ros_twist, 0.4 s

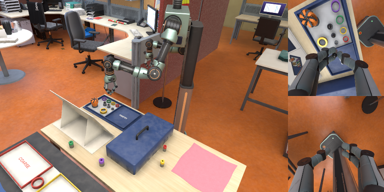R 256 -238 122, -4 -4 -100, -65 -76 5, 29, tips 0 -23 146, 12 23 147, -12 23 147. L 470 378 165, 0 0 -100, -80 -60 0, 2, tips 0 11 145, 12 -8 147, -12 -8 147. Base. Camera 77 1597 966, 10 -83 -55, -99 -14 4

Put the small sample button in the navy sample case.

right_twist: {linear: {x: -0.002, y: -0.002, z: 0.000}, angular: {x: 0.00, y: 0.00, z: 0.00}}
right_gripper: {position: 0.029}
right_thumb: {thumb_x: 0.000, thumb_y: 0.000, thumb_z: 0.000}
right_index: {index_x: 0.000, index_y: 0.000, index_z: 0.000}
right_middle: {middle_x: 0.000, middle_y: 0.000, middle_z: 0.000}
left_twist: {linear: {x: -0.020, y: 0.013, z: -0.083}, angular: {x: 0.00, y: 0.00, z: 0.36}}
left_gripper: {position: 0.000}
left_thumb: {thumb_x: 0.000, thumb_y: 0.000, thumb_z: 0.000}
left_index: {index_x: 0.000, index_y: 0.000, index_z: 0.000}
left_middle: {middle_x: 0.000, middle_y: 0.000, middle_z: 0.000}
cmd_vel: {linear: {x: 0.000, y: 0.000}, angular: {z: 0.000}}
